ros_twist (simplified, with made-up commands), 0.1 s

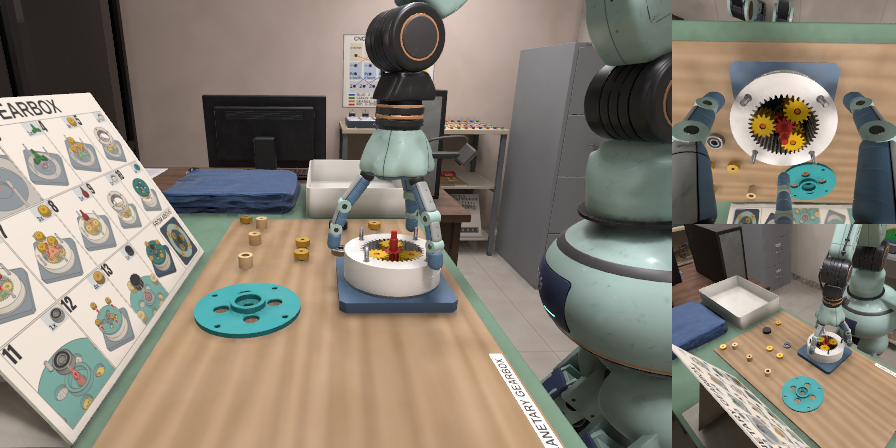R 314 157 82, 0 0 -100, 29 96 0, 142, tips 0 -80 147, 69 40 147, -69 40 147. Base. Camera 286 726 288, 18 -93 -31, -98 -19 1

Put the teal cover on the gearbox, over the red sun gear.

twist: {linear: {x: 0.008, y: 0.008, z: 0.100}, angular: {x: 0.08, y: 0.04, z: -0.09}}
gripper: {position: 0.142}
thumb: {thumb_x: 0.000, thumb_y: 0.000, thumb_z: 0.000}
index: {index_x: 0.000, index_y: 0.000, index_z: 0.000}
middle: {middle_x: 0.000, middle_y: 0.000, middle_z: 0.000}
cmd_vel: {linear: {x: 0.000, y: 0.000}, angular: {z: 0.00}}
